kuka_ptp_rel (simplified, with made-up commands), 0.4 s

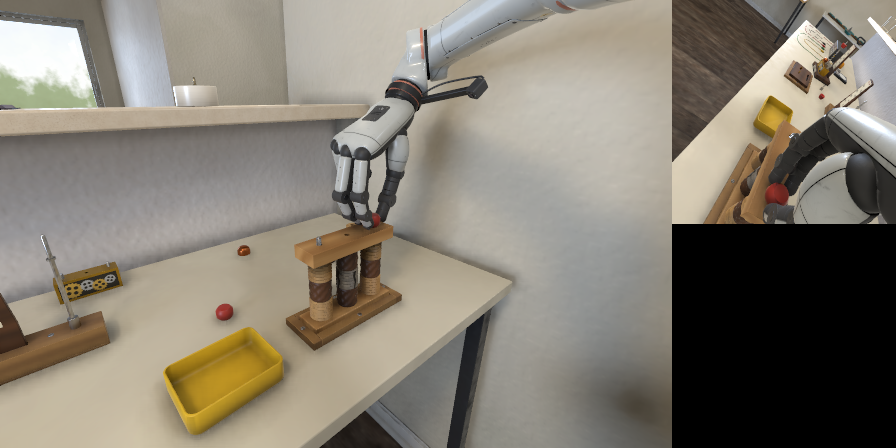R joints 26 17 82 -5 117 -154, 548 -111 177, 3 0 -100, 5 100 0, 20, tips 22 45 177, 34 87 177, 9 86 177, -15 61 80, -31 60 73. Torso joints 347. Base. Camera 186 276 360, 72 -60 -36, -65 -76 -1

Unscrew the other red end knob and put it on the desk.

PTP_REL {A1 -1.07, A2 2.05, A3 -2.86, A4 -5.12, A5 5.84, A6 -8.25}
GRIP(5.6)
